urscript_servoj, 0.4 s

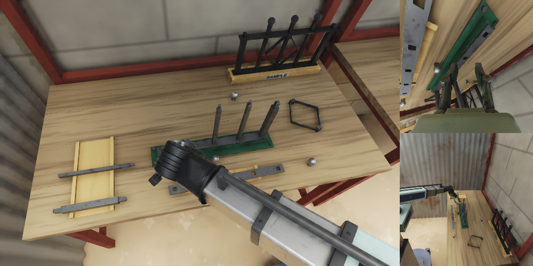R joints 48 77 86 86 -31 -61 -74, 431 -578 108, -13 -52 -84, 62 -71 34, 38. Torso joints 713. Base. Camera 461 -245 761, -12 -51 -85, -98 19 3
servoj([0.8405, 1.3425, 0.086, 0.086, -0.5325, -1.0663, -1.2862])
rq_move(155)
set_torso([0.713])
set_base([0.000, 0.000, 0.0000])

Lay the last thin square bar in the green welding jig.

servoj([0.8299, 1.3842, 0.126, 0.126, -0.2519, -1.1841, -1.1510])
